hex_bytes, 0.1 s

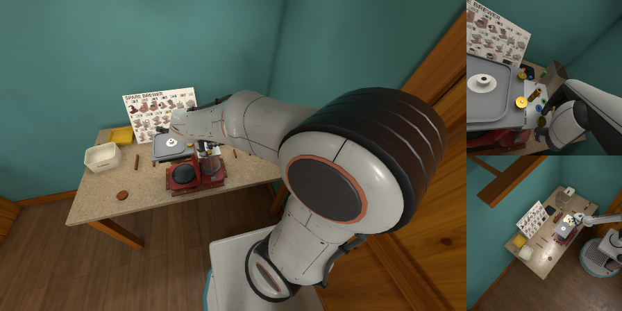R -110 575 506, 1 100 0, 29 0 96, 18, tips 21 39 176, 21 94 178, 10 62 100, -14 58 87, -31 56 80. Base. Camera 827, 0 77 64, 100 0 0

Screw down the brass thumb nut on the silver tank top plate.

8017FC7F38248107FFDF28008008008008008008007EE8108008008008017EF803800800800
